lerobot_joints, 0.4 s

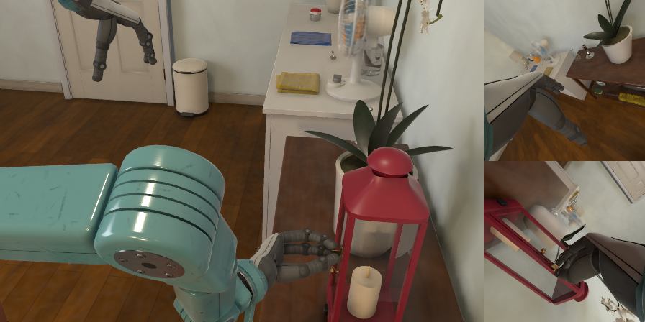R joints -39 118 -13 118 -48 -75 69, 499 -507 206, 72 -70 0, 70 72 0, 5, tips 15 37 124, 24 56 126, 6 56 125. L joints 128 0 -82 83 82 -97 82, 467 -72 421, 0 0 -100, -100 0 0, 96, tips 15 12 123, 21 -106 124, 4 -106 125. Torso joints 300. Camera -4 -759 713, 64 56 -52, 65 -76 0
{"right_j1.pos": -38.5, "right_j2.pos": 118.0, "right_j3.pos": -13.2, "right_j4.pos": 117.7, "right_j5.pos": -47.9, "right_j6.pos": -74.7, "right_j7.pos": 68.6, "right_grip.pos": 5, "right_thumb_x.pos": 15.3, "right_thumb_y.pos": 36.9, "right_thumb_z.pos": 124.2, "right_index_x.pos": 23.8, "right_index_y.pos": 56.5, "right_index_z.pos": 125.8, "right_middle_x.pos": 6.2, "right_middle_y.pos": 56.4, "right_middle_z.pos": 125.4, "left_j1.pos": 127.6, "left_j2.pos": 0.3, "left_j3.pos": -82.3, "left_j4.pos": 83.1, "left_j5.pos": 82.1, "left_j6.pos": -96.7, "left_j7.pos": 82.0, "left_grip.pos": 100, "left_thumb_x.pos": 15.2, "left_thumb_y.pos": 12.0, "left_thumb_z.pos": 123.1, "left_index_x.pos": 21.2, "left_index_y.pos": -105.7, "left_index_z.pos": 124.2, "left_middle_x.pos": 4.1, "left_middle_y.pos": -106.2, "left_middle_z.pos": 125.3, "t1.pos": 299.8}

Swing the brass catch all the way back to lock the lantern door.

{"right_j1.pos": -37.4, "right_j2.pos": 119.7, "right_j3.pos": -14.6, "right_j4.pos": 118.4, "right_j5.pos": -46.5, "right_j6.pos": -73.9, "right_j7.pos": 67.7, "right_grip.pos": 0, "right_thumb_x.pos": 15.8, "right_thumb_y.pos": 42.6, "right_thumb_z.pos": 122.9, "right_index_x.pos": 23.8, "right_index_y.pos": 50.6, "right_index_z.pos": 125.2, "right_middle_x.pos": 6.2, "right_middle_y.pos": 52.0, "right_middle_z.pos": 124.1, "left_j1.pos": 127.6, "left_j2.pos": 0.3, "left_j3.pos": -82.3, "left_j4.pos": 83.1, "left_j5.pos": 82.1, "left_j6.pos": -96.8, "left_j7.pos": 81.9, "left_grip.pos": 100, "left_thumb_x.pos": 15.2, "left_thumb_y.pos": 12.0, "left_thumb_z.pos": 123.1, "left_index_x.pos": 21.2, "left_index_y.pos": -105.7, "left_index_z.pos": 124.2, "left_middle_x.pos": 4.1, "left_middle_y.pos": -106.2, "left_middle_z.pos": 125.3, "t1.pos": 299.1}
